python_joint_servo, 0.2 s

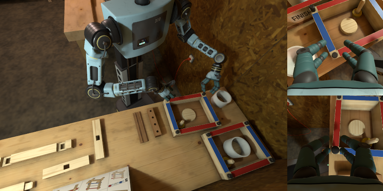R joints 6 28 -51 122 32 -63 77, 331 47 172, 22 62 -75, 94 -33 -1, 26, tips 18 -21 131, 19 21 131, -19 20 131, -19 -20 131. L joints -11 34 8 103 68 -69 36, 453 295 151, 41 -51 -76, -76 -65 2, 41, tips 19 28 131, 19 -28 131, -19 -28 131, -19 28 131. Torso joints 836. Base. Camera 571 -379 906, -39 32 -86, 58 81 4
right.servo_j([0.108, 0.481, -0.893, 2.133, 0.552, -1.091, 1.342])
right.gripper.move(0.026)
right.move_thumb(0.018, -0.021, 0.131)
right.move_index(0.019, 0.021, 0.131)
right.move_middle(-0.019, 0.020, 0.131)
right.move_ring(-0.019, -0.020, 0.131)
left.servo_j([-0.185, 0.590, 0.145, 1.789, 1.181, -1.207, 0.630])
left.gripper.move(0.041)
left.move_thumb(0.019, 0.028, 0.131)
left.move_index(0.019, -0.028, 0.131)
left.move_middle(-0.019, -0.028, 0.131)
left.move_ring(-0.019, 0.028, 0.131)
torso.move(0.836)
base.move(0.000, 0.000, 0.000)

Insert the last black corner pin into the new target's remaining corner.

right.servo_j([0.125, 0.482, -0.878, 2.179, 0.565, -1.144, 1.362])
right.gripper.move(0.025)
right.move_thumb(0.018, -0.020, 0.131)
right.move_index(0.019, 0.020, 0.131)
left.gripper.move(0.040)
left.move_index(0.019, -0.029, 0.131)
left.move_middle(-0.019, -0.029, 0.131)
